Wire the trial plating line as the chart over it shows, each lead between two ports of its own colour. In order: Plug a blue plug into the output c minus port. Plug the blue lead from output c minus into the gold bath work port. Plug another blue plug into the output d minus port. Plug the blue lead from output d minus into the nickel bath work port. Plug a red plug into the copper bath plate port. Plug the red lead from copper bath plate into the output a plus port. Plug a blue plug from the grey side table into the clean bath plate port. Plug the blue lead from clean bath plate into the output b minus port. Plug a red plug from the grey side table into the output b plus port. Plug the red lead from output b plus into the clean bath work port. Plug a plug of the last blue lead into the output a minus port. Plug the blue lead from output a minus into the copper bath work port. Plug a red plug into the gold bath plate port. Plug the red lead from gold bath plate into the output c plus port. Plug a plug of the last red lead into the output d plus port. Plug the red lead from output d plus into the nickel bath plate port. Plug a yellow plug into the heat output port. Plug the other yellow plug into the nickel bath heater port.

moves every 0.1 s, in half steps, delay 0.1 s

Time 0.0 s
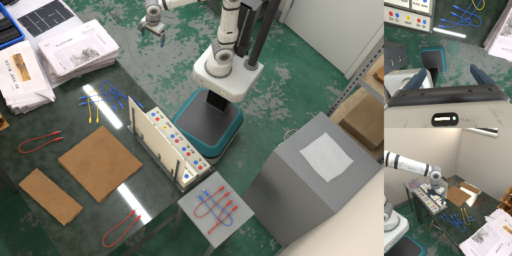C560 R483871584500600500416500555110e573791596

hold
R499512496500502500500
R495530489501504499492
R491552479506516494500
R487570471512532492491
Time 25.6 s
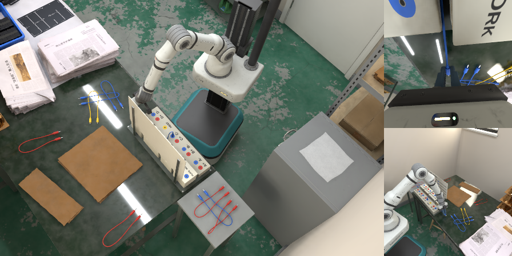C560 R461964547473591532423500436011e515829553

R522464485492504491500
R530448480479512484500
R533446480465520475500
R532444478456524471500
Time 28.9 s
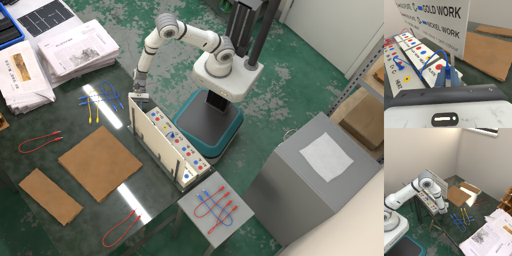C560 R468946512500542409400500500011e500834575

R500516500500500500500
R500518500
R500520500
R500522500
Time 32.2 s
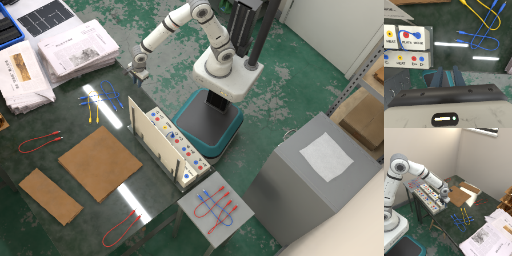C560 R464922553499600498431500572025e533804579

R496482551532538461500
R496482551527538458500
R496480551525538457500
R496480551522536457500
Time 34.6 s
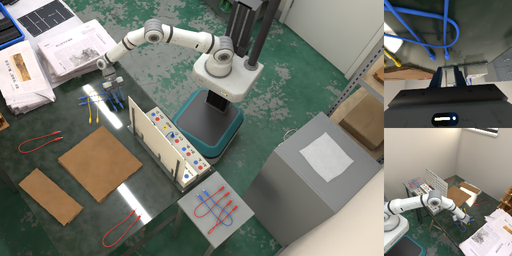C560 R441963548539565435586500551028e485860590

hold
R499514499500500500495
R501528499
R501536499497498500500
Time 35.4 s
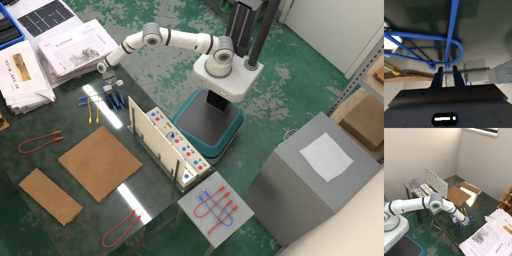C560 R441971547540564434585500552023e483866590

hold
hold
R500500500500500500477
hold
hold
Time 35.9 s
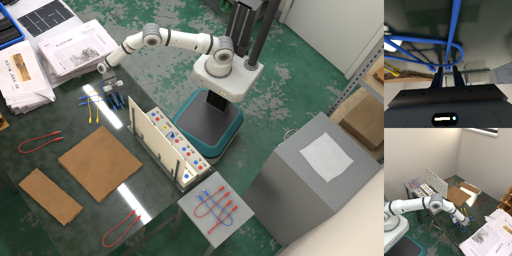C560 R441971547540564434585500552018e482867590

hold
hold
hold
R500498500
R500490500
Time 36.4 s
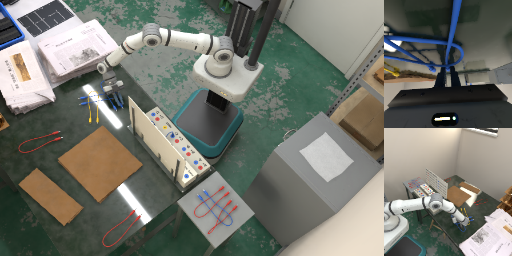C560 R441971547540564434585500552011e482867590

R500482500
R500472500
R501466501
R501466501
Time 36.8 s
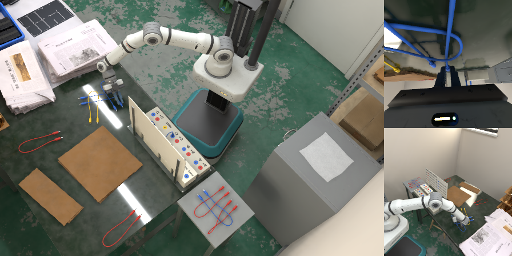C560 R441966547540564434585501552011e484863590

R500472500
R500484500
hold
hold
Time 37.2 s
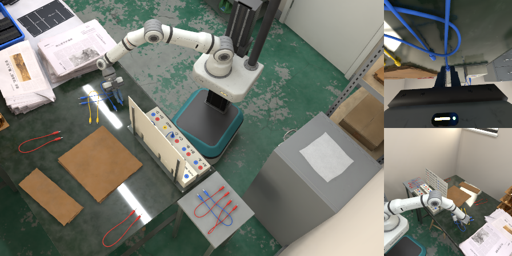C560 R441962548540564434585500552011e484860590

hold
R508482512501498501500
R516462526504494502500
R526442542511478509500
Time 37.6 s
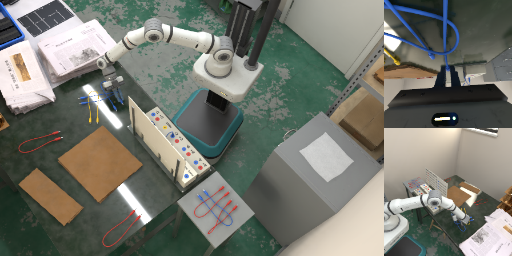C560 R442959550540565435584501554011e486856591

R531434548518462513500
R530434546524452519500
R529440545523448522500
R526444542522446523500
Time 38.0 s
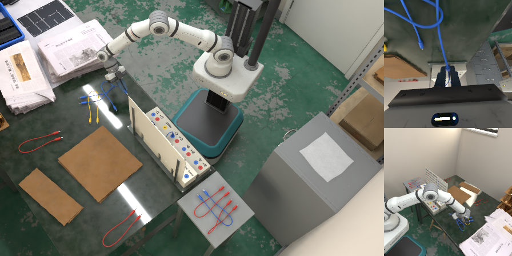C560 R448946559547578458565501576011e493842590

R526446542519446526500
R524446540518446527500
R526444542513446529500
R524444540512446530500
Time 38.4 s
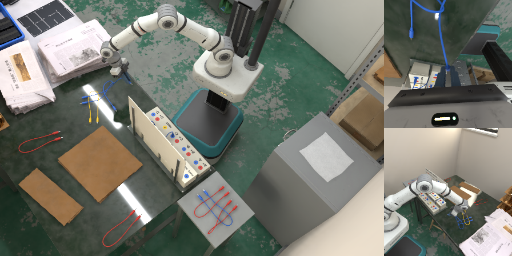C560 R453935568541590485532501595011e503827586

R526444539508448531500
R530444532505448531500
R536448524502448531500
R544462500499448531500
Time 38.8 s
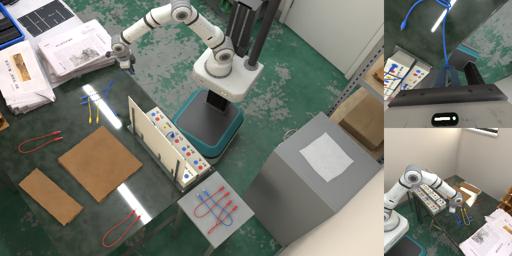C560 R459924575522597500495501600011e520811587

R549480476496448531500
R545500455494448531500
R537514446491448531500
R533522441486448529500
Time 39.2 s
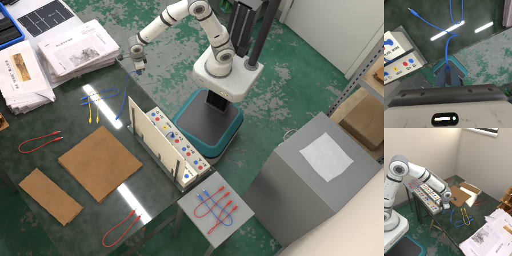C560 R468923567500600500459500591011e535802585

R531524440482448528500
R531524440480448525500
R530524441480450522500
R527522447480456519500
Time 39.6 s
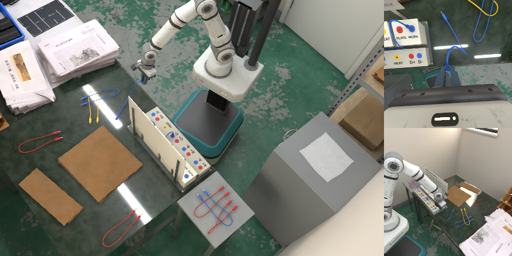C560 R474928555485598484429500570011e541800584

R524520453480460516500
R521516458481464512500
R519516459481466509500
R521516458480464511500
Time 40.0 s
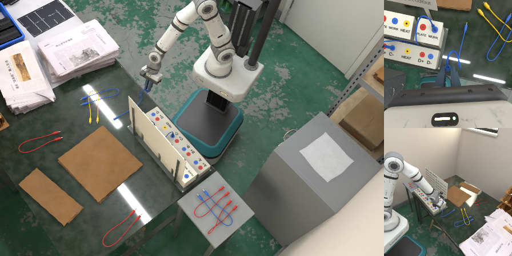C560 R479932546482593467413500550011e540800583

R524518455477460511500
R524520450474454511500
R526528443470452509500
R527546441470452506500
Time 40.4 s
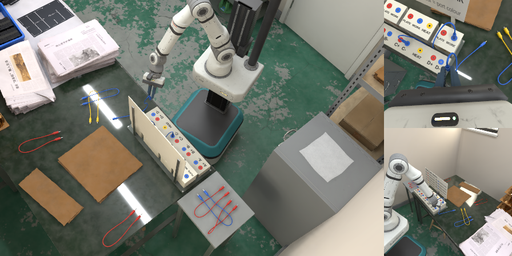C560 R485937536489584447402500521011e532804581

R526560446473458504500
R516564465483474502500
R506554486491488503500
R503530500
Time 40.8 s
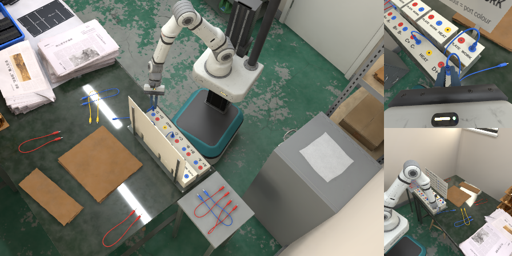C560 R488949528499577436400500501011e518815576

R501510501
hold
hold
R500510503
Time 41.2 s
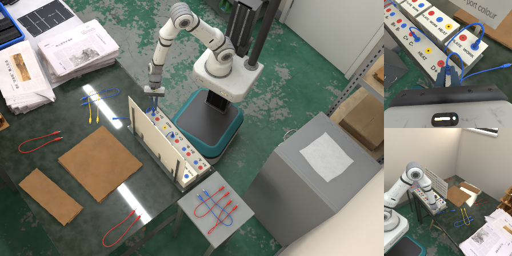C560 R488950529499576436400500501011e517816576

R500518503
R500518503
R500512500
R500510500
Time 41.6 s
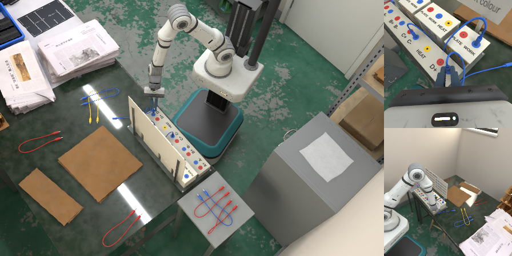C560 R488953529499576436400500501011e514819575

R500510500
R500512500
R500512500
R501514501
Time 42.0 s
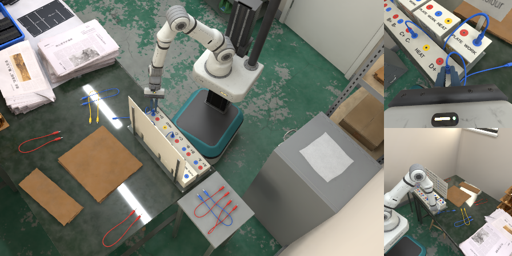C560 R488955529499576435400499501011e512820574

R500518500
R500520500501500499500
R500522500
R500520500
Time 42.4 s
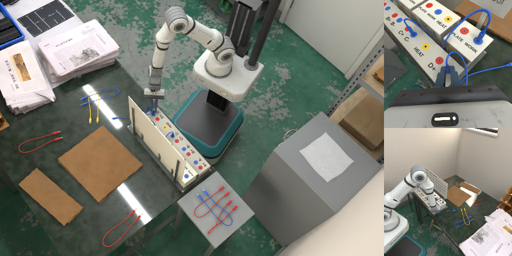C560 R488958529499576435400500501011e510823574

hold
R501506501
R501500501
R501498501
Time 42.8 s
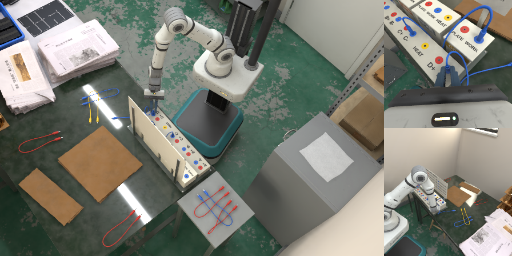C560 R488958529499576435400500501011e510823574

R501496501
hold
hold
R500498500500500500514
R501496501
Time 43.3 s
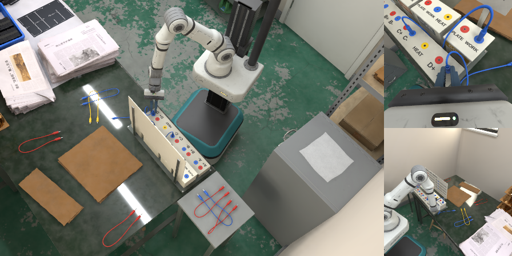C560 R488958529499577436400500501011e511822574

R500480508
R501458518
R501432527508496500500
R499420531520490501500
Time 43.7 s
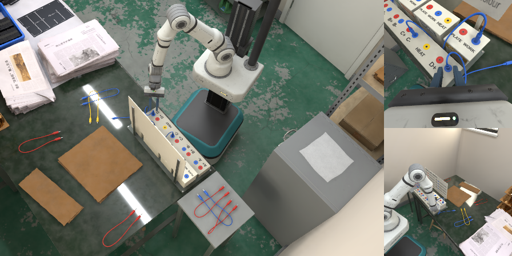C560 R488950532500578437400500500025e517816577

R489432529531480501500
R477456528540474501500
R461478526545468504500
R451486527546466508500
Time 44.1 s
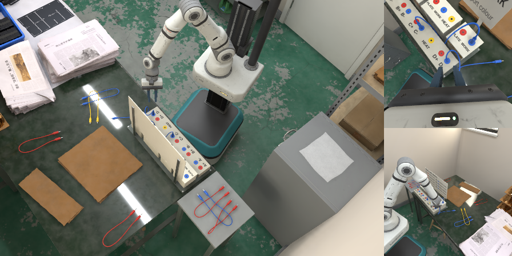C560 R484940538507591459401500483025e528807579

R448492527548464513500
R446496527548464515500
R447498523546462517500
R447500523543462520500
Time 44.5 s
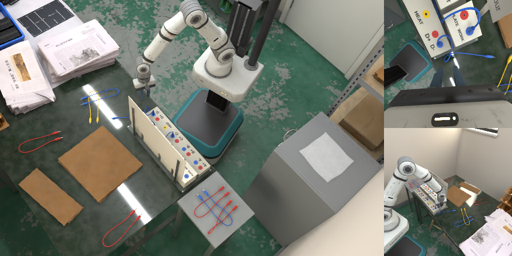C560 R473938543504600491409500459025e527809573

R446500524542462524500
R446502524540464525500
R446502521540464528500
R446504518537462531500
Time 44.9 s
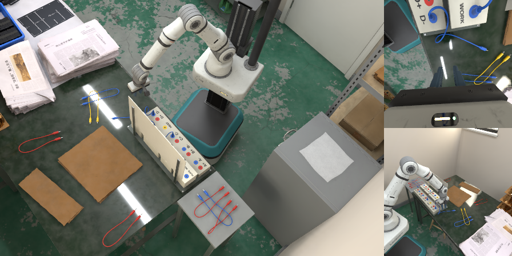C560 R462938548485597518423500437025e526812567

R445506511534462533500
R443510504532462533503
R439518491523456530500
R436526476516450523500
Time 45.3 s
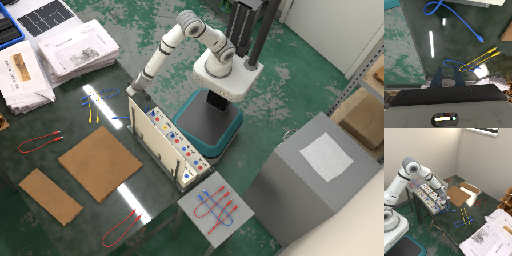C560 R450940549457586529443500418026e524816562

R440536460507444513500
R448544445503442506500
R456548437501440501500
R462552431500440500500
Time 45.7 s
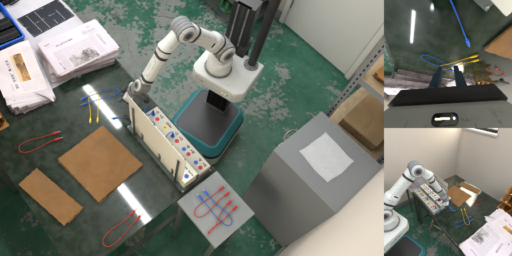C560 R439948539444582512479501402028e517823559

R467558430499442499500
R469562436499448499500
R479558454500466500500
R488550476500484500500
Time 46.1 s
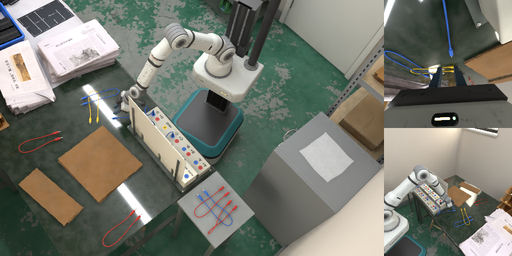C560 R433960526443582493513501401028e510832556

R496530490
hold
hold
hold
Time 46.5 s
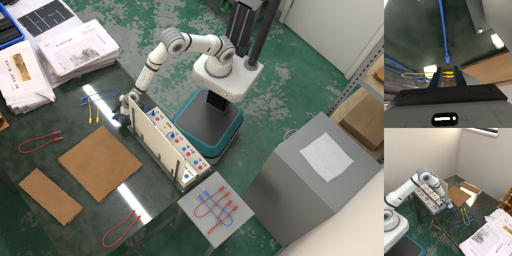C560 R433963525443582492515500401028e508835554

R503514500499498501495
R506528500
R507536502
R504532499499500501500
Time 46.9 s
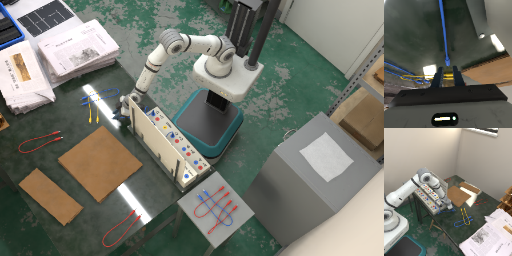C560 R433968525443582491516500401023e506838554

R503524500
R501518501
R500508500
hold
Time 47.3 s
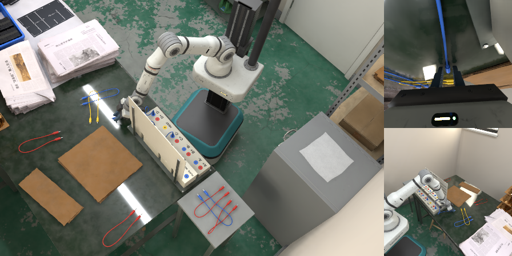C560 R434972525443581490516499401023e505841553

R500500500
R500500500500500500477
hold
hold
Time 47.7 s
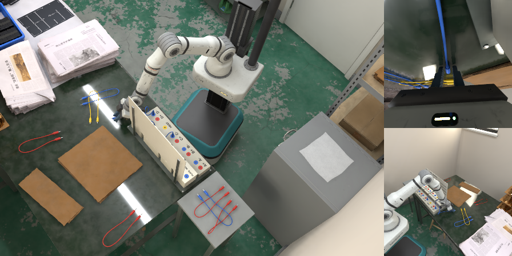C560 R434972525443581490516499401012e505841553

hold
hold
R501492501
R501484501
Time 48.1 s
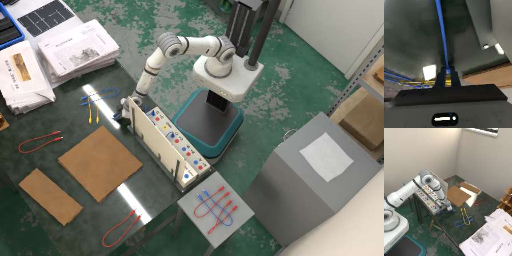C560 R434972525443581490516499401011e505841553

R500472500
R500466500
R500466500
R501470501
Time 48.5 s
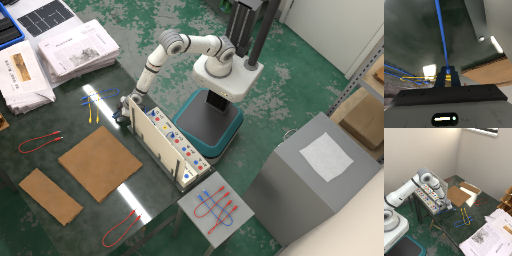C560 R434965525443581490516499401011e507836554

hold
R500494500
hold
hold
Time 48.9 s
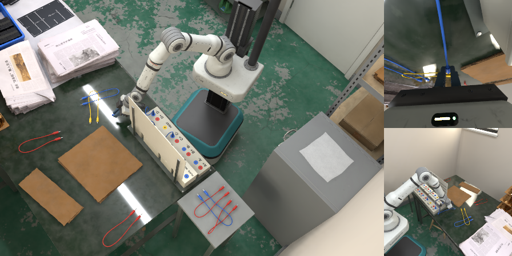C560 R434963525443581490516499401011e508835555

R504480513
R506458530500504500500
R511430550500518500500
R520414561500532500500
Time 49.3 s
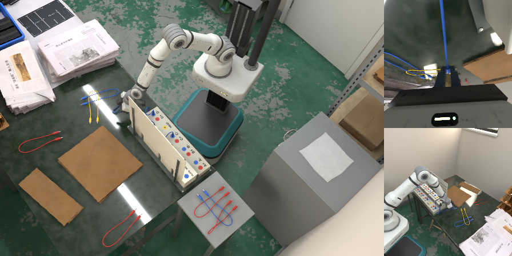C560 R435956530442581493511499401011e512828558

R535404563500544500500
R555404558501554499500
R585420538501560499500
R610438514501562499500
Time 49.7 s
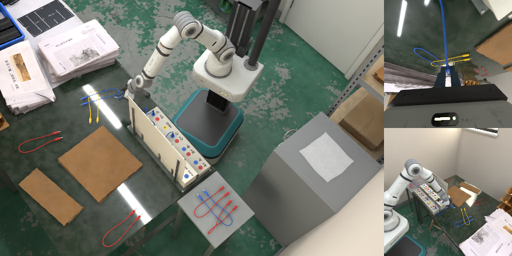C560 R445937541443581513477499403011e526814563

R622456492502562496500
R622468478497560491500
R607480470488552478500
R589486466477544467500
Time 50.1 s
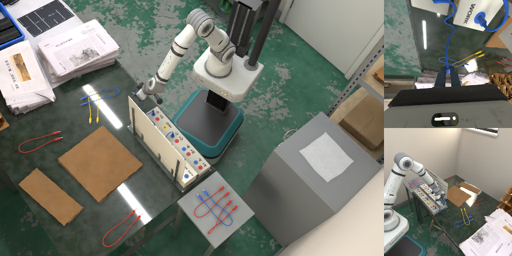C560 R469930538457585531440499420011e538808560

R573488458467538462500
R566490451463536464500
R559492446461536465500
R554492443458536468500
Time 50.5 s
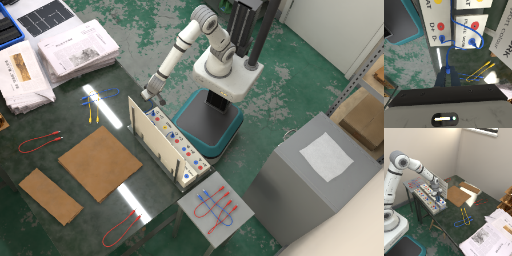C560 R483927529486598516421499438011e541805564

R550494436456534471500
R546494432453534473500
R540498429453534476500
R533500427452536479500
